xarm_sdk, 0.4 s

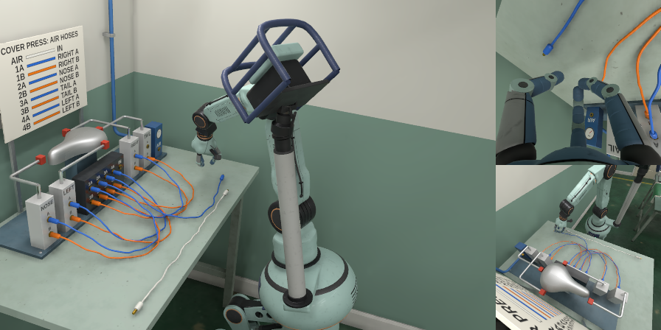R 382 -241 105, 14 -37 -92, 90 44 -4, 18, tips 0 -34 146, 8 4 147, -7 4 147. Base. Camera -206 1296 919, 23 -87 -44, -95 -30 10
arm.set_servo_cartesian([381.9, -240.8, 105.2, -177.5, 23.4, 117.2])
arm.set_gripper_position(107)
arm.move_thumb(0.0, -33.7, 146.4)
arm.move_index(7.5, 4.0, 146.7)
arm.move_middle(-7.4, 4.2, 146.9)
base.move(0.0, 0.0, 0.0)

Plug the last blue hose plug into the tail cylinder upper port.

arm.set_servo_cartesian([348.4, -294.2, 72.4, -176.6, 22.4, 102.6])
arm.set_gripper_position(106)
arm.move_index(7.4, 4.3, 147.2)
arm.move_middle(-6.5, 3.6, 147.2)
base.move(0.1, 0.0, 0.0)
